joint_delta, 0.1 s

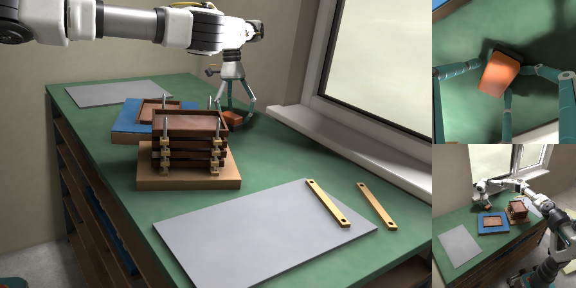R joints 59 84 -60 57 -101 92 -151, 374 -752 817, -22 -10 -97, 55 -83 -4, 65, tips 0 -52 199, 25 22 197, -22 22 197. Torso joints 295. Base. Camera -738 -484 1290, 88 -17 -44, -15 -99 8

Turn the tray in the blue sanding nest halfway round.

R513506509508492521499530t500492500i519505502m478505502 B500500500
